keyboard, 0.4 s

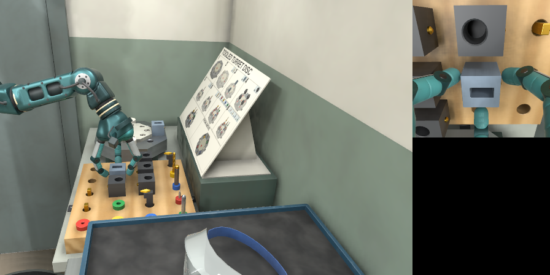R -213 459 769, 0 100 0, -95 0 31, 55, tips 0 -36 152, 31 18 153, -31 18 153. Base. Camera 1387, 3 42 91, 100 -6 0

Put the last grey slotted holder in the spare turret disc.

> x29 thumb 0 16 -6 index -22 -12 -11 middle 20 -12 -10
